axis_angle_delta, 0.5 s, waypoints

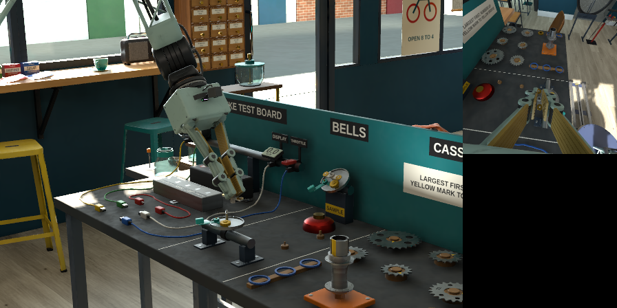R 650 -231 144, 2 -59 -80, -100 -1 -2, 11. Camera -331 -1554 616, 58 78 -23, 80 -60 -3

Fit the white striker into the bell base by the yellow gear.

position: -2.9 -1.7 -0.2; rotation: -0.05 0.08 -1.00 12.8; gripper: 0.0
